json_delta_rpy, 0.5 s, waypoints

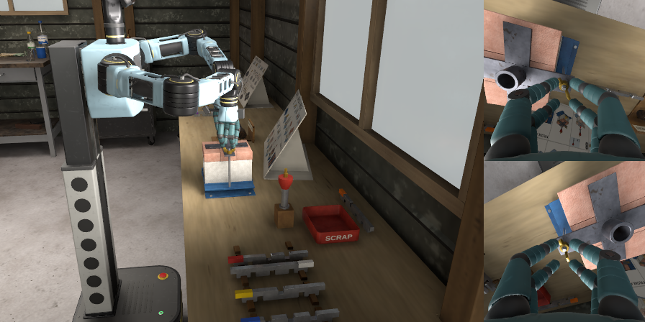R 421 -168 193, 0 0 -100, 36 93 0, 15, tips 19 -16 131, 19 15 131, -19 15 131, -19 -15 131. L 419 8 193, 0 2 -100, -23 97 2, 14, tips 18 15 131, 19 -15 131, -19 -15 131, -19 16 131. Base. Camera 274 -1536 677, 13 92 -37, 99 -14 0

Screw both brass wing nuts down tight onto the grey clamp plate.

{"right": {"position": {"x": -0.4, "y": 0.0, "z": -16.8}, "rotation": {"roll": -0.4, "pitch": 0.3, "yaw": -4.2}, "grip": 0.00, "thumb": {"thumb_x": 0.0, "thumb_y": 9.4, "thumb_z": 0.0}, "index": {"index_x": 0.0, "index_y": -9.1, "index_z": 0.0}, "middle": {"middle_x": 0.0, "middle_y": -9.1, "middle_z": 0.0}, "ring": {"ring_x": 0.0, "ring_y": 7.2, "ring_z": 0.0}}, "left": {"position": {"x": -0.5, "y": -0.4, "z": -17.6}, "rotation": {"roll": -0.3, "pitch": 0.3, "yaw": -4.5}, "grip": 0.03, "thumb": {"thumb_x": 0.0, "thumb_y": -7.6, "thumb_z": 0.0}, "index": {"index_x": 0.0, "index_y": 1.9, "index_z": 0.2}, "middle": {"middle_x": 0.0, "middle_y": 7.2, "middle_z": 0.0}, "ring": {"ring_x": 0.0, "ring_y": -5.2, "ring_z": 0.1}}, "base": {"forward": 0.1, "left": 0.3, "turn_left": 0.0}}
